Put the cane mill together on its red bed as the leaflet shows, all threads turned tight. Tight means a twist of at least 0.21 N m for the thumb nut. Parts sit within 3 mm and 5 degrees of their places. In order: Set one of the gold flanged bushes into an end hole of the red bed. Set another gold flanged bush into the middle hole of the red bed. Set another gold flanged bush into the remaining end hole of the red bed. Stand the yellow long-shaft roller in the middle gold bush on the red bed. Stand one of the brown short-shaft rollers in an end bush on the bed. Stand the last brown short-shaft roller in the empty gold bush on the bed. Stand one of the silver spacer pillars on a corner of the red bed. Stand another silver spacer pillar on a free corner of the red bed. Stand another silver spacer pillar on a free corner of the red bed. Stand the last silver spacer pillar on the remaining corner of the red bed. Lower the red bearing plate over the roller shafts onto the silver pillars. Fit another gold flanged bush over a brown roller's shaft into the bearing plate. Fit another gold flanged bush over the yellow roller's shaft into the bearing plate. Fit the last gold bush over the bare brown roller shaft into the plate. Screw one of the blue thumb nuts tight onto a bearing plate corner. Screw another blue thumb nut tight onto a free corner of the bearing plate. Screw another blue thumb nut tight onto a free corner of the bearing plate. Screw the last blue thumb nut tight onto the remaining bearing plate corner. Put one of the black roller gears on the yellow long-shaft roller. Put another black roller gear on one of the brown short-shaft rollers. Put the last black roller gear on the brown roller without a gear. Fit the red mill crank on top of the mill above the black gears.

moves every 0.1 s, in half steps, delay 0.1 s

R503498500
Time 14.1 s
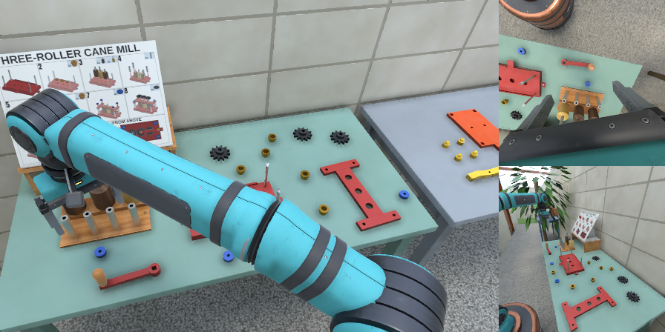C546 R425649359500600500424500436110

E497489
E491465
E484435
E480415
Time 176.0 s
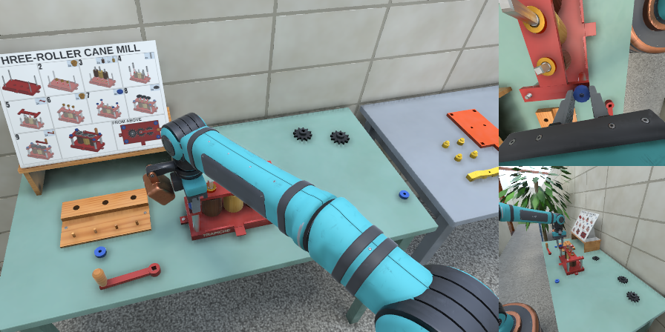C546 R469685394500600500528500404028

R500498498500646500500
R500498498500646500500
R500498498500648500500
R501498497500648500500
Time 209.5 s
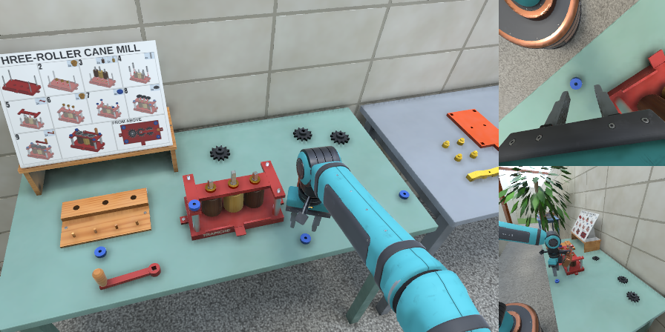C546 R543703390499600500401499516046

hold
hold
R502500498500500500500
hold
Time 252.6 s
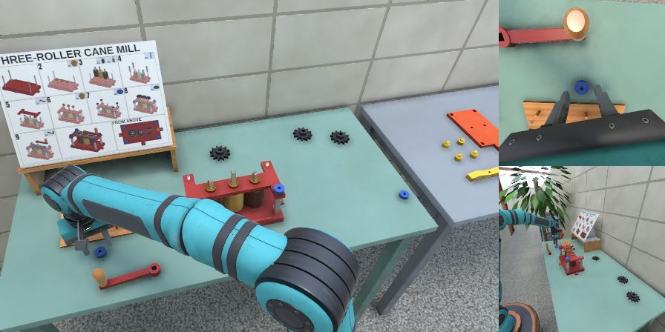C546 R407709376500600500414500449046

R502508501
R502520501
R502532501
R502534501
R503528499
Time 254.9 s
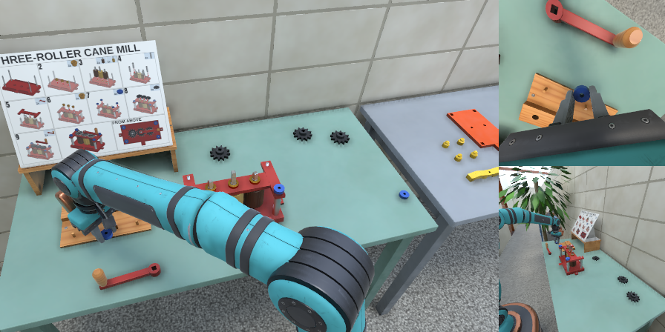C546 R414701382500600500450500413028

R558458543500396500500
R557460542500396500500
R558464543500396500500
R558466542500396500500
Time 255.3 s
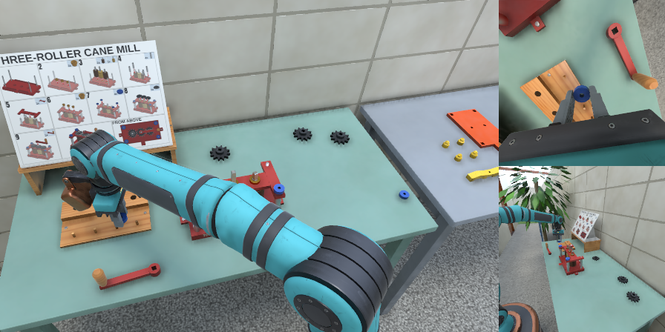C546 R423694389500600500506500400028

R558470543500396500500
R559470543500396500500
R560470544501394498500
R560470543501394498500
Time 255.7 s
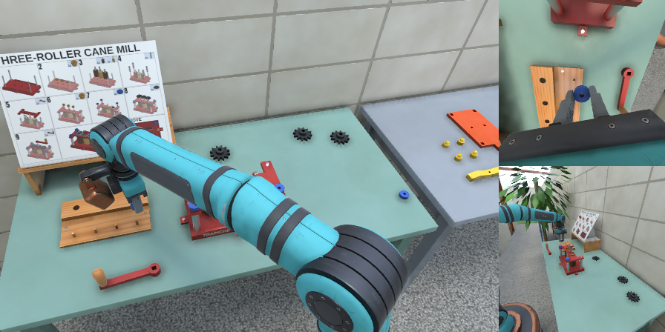C546 R433689396500600500560500420028

R563470545501396499500
R565472547500396500500
R571472551500396500500
R576472556500396500500
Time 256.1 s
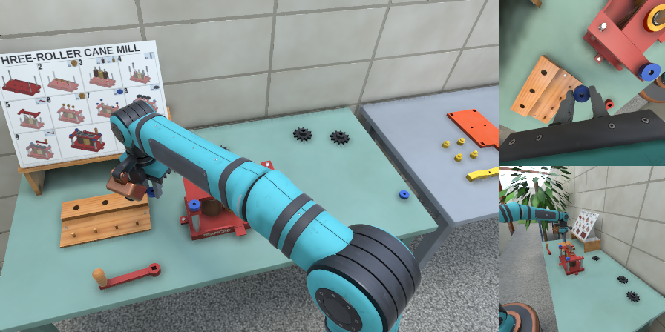C546 R442684404500600500595500468028

R584474562500404500500
R588480563502416500500
R576496557502442498500
R558510542502466498500
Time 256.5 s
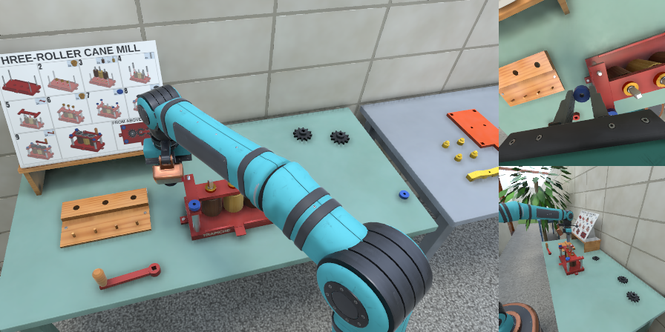C546 R455680414499600499597501522028

R532514523
hold
hold
R503498499
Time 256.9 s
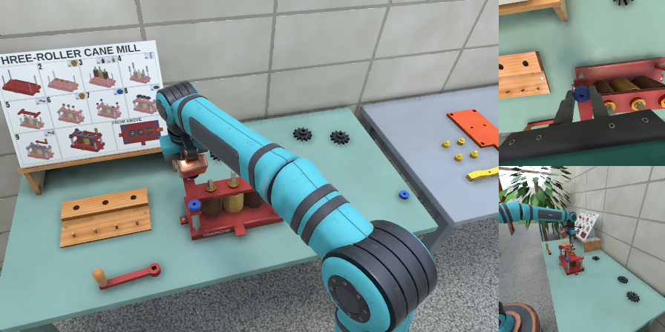C546 R462682419500600500593500537028

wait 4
R499498497
hold
hold
hold
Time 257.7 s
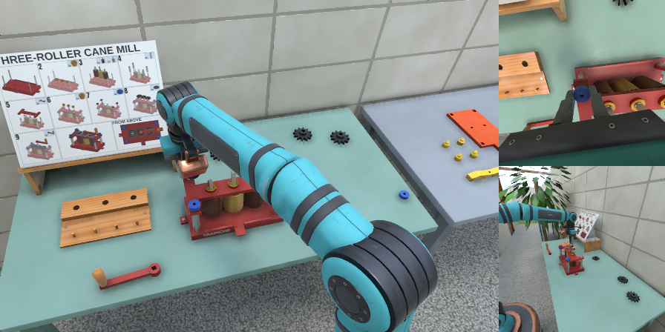C546 R463682419500600500593500537028

hold
R501500496
R503502497
R503506497
R503508499
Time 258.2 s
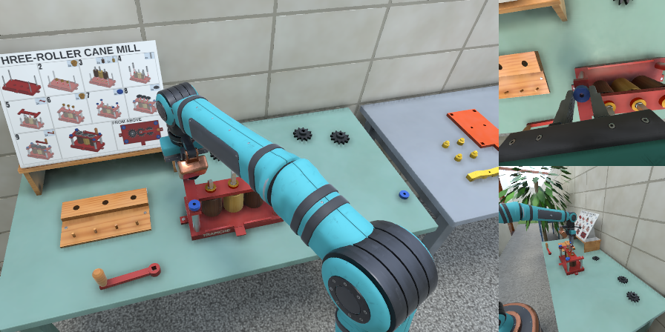C546 R463683419500600500593500537028

R501510498
R501510498
R501508498
hold
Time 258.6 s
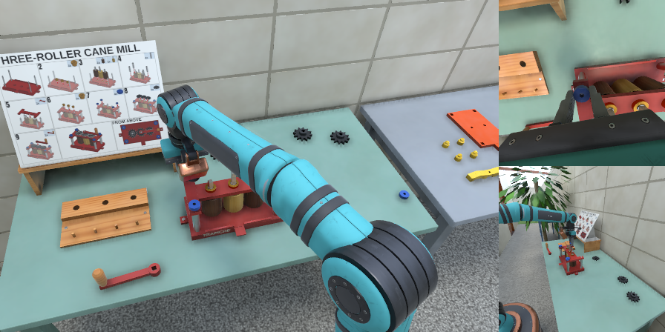C546 R463685419500600500593500537028

hold
hold
R501498498500524500500
R501498498500550500500
R501498498500588500500
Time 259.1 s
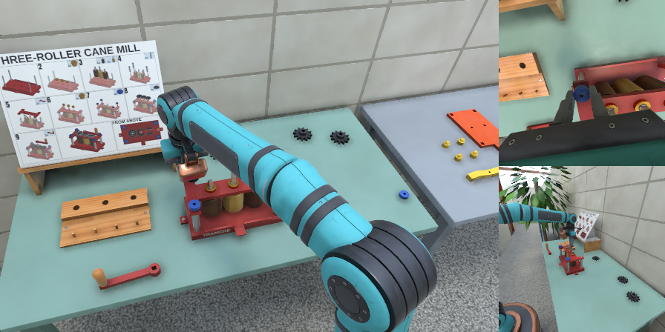C546 R463685419500600500595500531028

R501498498499616502500
R502498498500636502500
R502498498500644500500
R502498498500646500500
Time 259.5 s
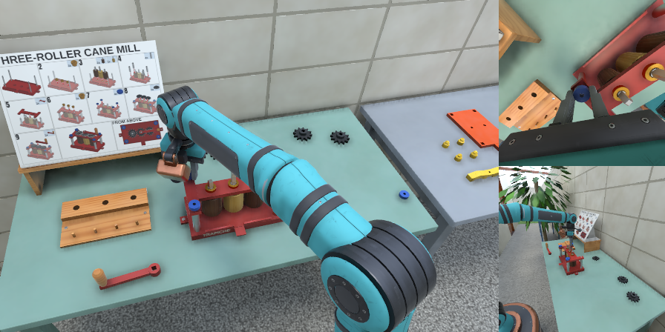C546 R462685419500600500595500468028

R502498499500646500500
R502498499501646502500
R501498499500646500500
R503498499500646500500
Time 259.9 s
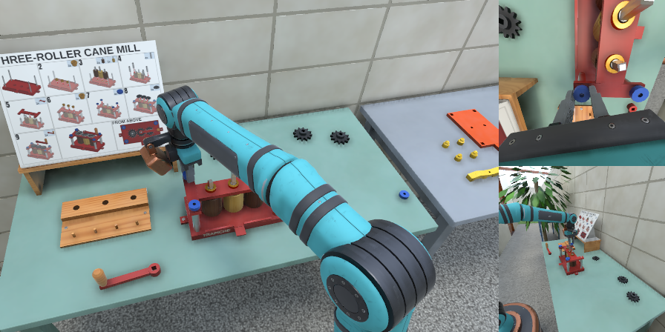C546 R462685419500600500541500409028

R503498499500646500500
R502498498502648500500
R502498498502648500500
R503498497500646500500
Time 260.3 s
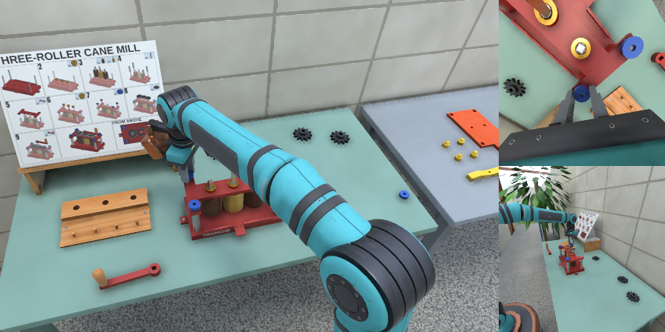C546 R462685419500600500460500408028

R503498496500646500500
R503498497500646500500
R502498497500646500500
R502498496501646498500
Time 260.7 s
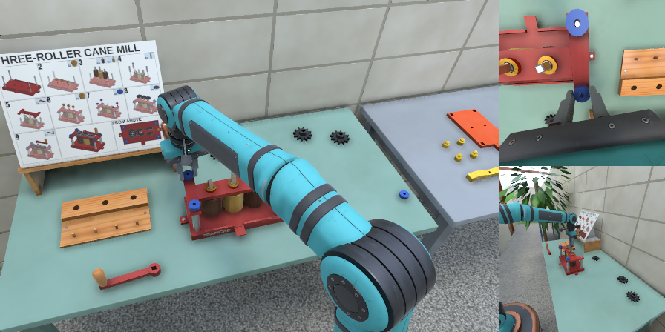C546 R462685419500600500406500467028

R503498497500648498500
R502498496500648500500
R502498498500648500500
R501498497499646498500
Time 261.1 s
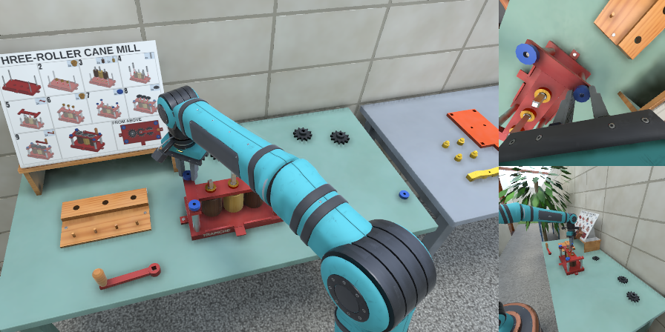C546 R463685419500600500412500548028

R501498497499646498500
R500498497500646500500
R499498497500646500500
R501498498500646500500
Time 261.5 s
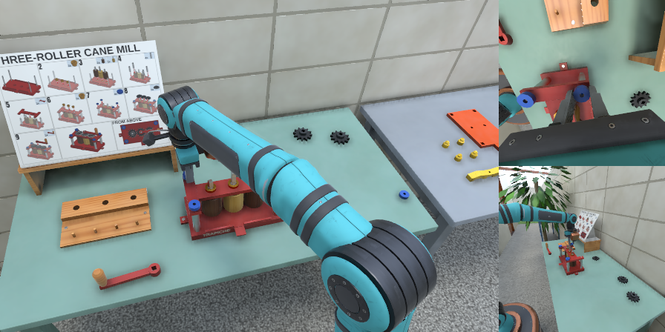C546 R463685419500600500475500597028

R500498498498642500500
R500498498500624500500
R499498498500598500500
R501498497500562500500
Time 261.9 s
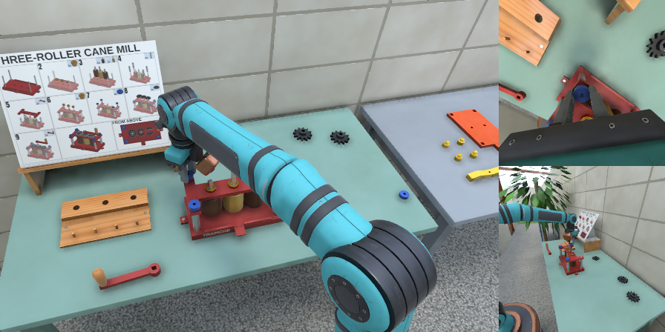C546 R463686419500600500549500587028

hold
hold
hold
hold
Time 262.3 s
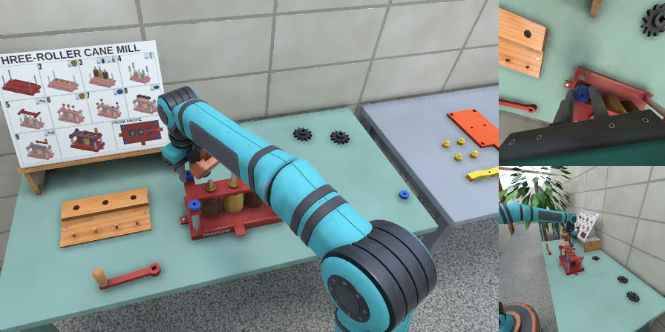C546 R463686419500600500566500576028

R502498499500478500510
R502498499500454500509
R500498497500418500500
R500498497500390500500
R501498497500372500500
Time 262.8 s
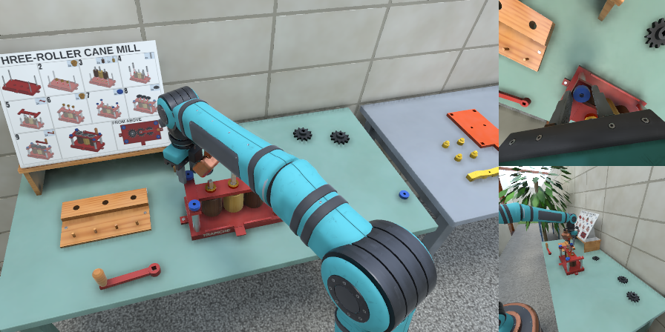C546 R463686419500600500542500591037

R502498499500364500500
R502498500500362500500
R500498500500362500500
R500498498500362500500
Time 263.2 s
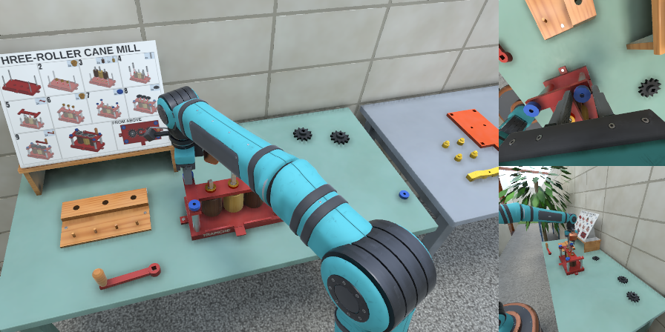C546 R463686419500600500477500597037

R501498498500362500500
R501498498500362500500
R501498499500362500500
R501496497501362502500
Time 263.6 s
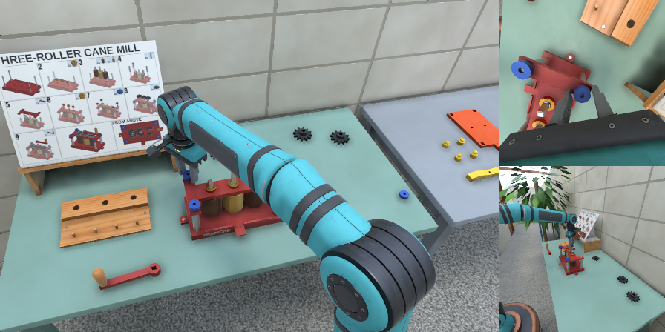C546 R463686419500600499415501553037

R501496497501362502500
R502496498500362502500
R502498498500362500500
R500498500500362500500
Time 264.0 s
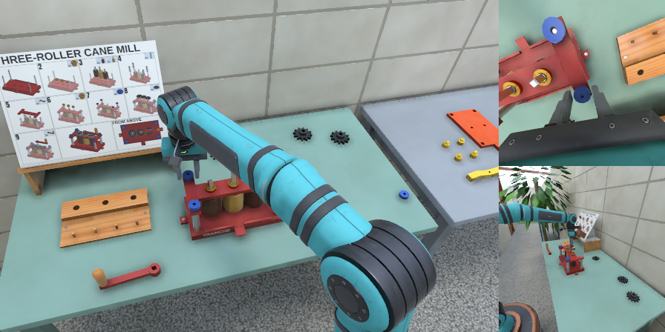C546 R463686419500600500403500478037

R501498498500362500500
R501498498500362500500
R501498499500362500500
R502498499500362500500
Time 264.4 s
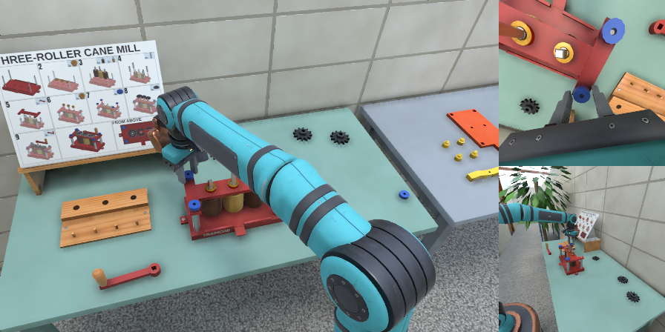C546 R463686419500600500447500415037

R502498499500362500500
R502498498500362500500
R500496498500362500500
R500496498500362500500
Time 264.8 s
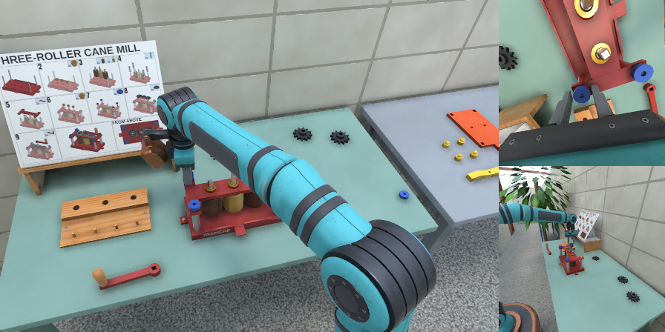C546 R463686419500600500522500402037

R501498498500360500500
R501498498498360499500
R501498499499362499500
R500498500500362500500
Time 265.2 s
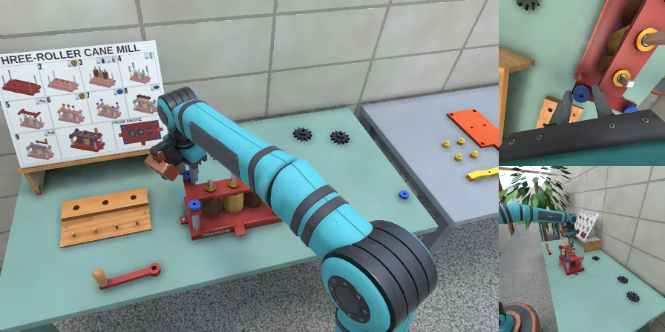C546 R463686419500600501584500446037

R502498499500366500500
R502498498500384500500
R502496498500412500463
R500498498500466500500
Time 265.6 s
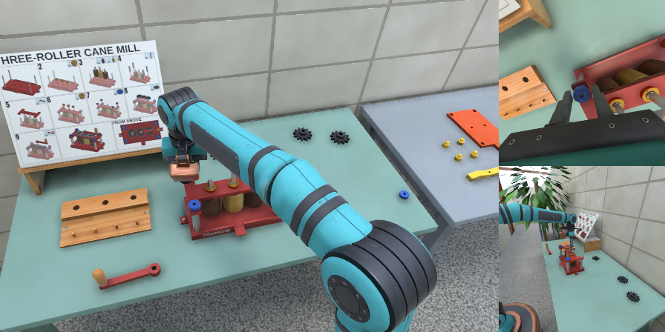C546 R463686419500600500598500518037

R501498498500520500500
R501498498500576500500
R501498498500614500500
R500498498500638500500
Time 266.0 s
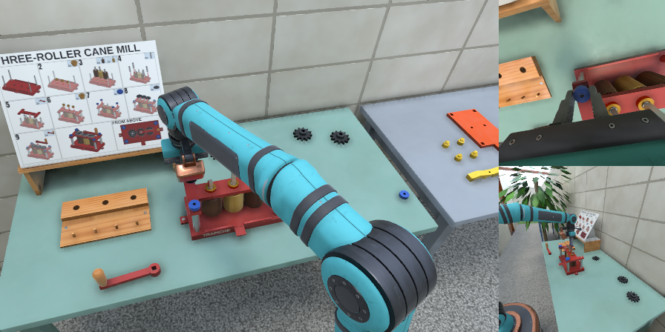C546 R463686419500600500598500521028

R502498498500646500500
R502498498500648500500
R502498499500648500500
R502498499500648500500
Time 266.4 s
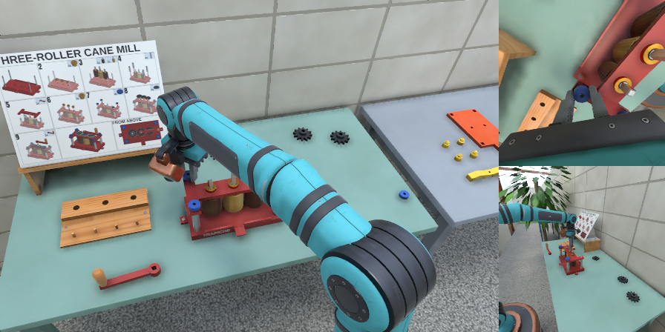C546 R462686419500600500584500445028

R501498499500648500500
R501498498500648500500
R503498499500648500500
R502498498500648500500
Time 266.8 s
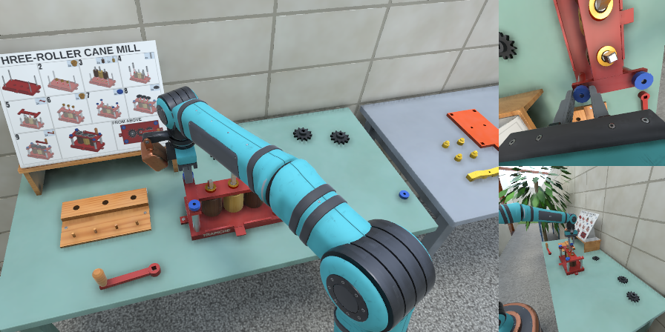C546 R462686419500600500516500401028

R502498498500648500500
R501498498500648500500
R503498496500648500500
R503498497500648500500
